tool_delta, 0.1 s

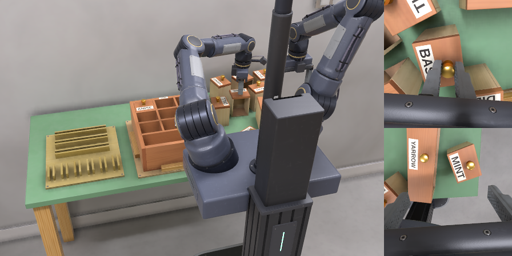R 392 903 1510, 0 100 0, 96 0 27, 110. L 212 1032 1679, -1 100 0, -10 0 -100, 18. Base. Camera 1147, 0 59 81, 100 0 0

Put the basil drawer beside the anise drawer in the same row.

R500500500500500500500 L500499490500500500482 B500500500
